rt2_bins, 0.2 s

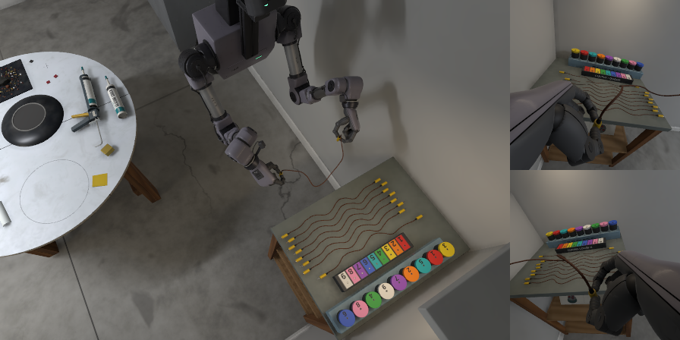R 561 -146 206, 9 71 -70, 96 -25 -12, 0, tips 15 36 108, 22 57 109, 5 45 63, -12 43 56, -28 40 51. L 562 147 206, 9 -70 -70, -96 -24 12, 0, tips 15 -35 108, 22 -56 110, 5 -45 63, -12 -43 55, -28 -40 51. Base. Camera 897 -479 1367, -33 20 -92, 54 84 -1

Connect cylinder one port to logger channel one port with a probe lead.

0 128 128 128 128 128 128 255 128 128 128 128 128 128 128 128 128 128 128 128 128 128 128 128 128 128 128 128 128 254 128 128 128 128 128 128 128 128 128 128 128 128 128 128 128 128 128 128
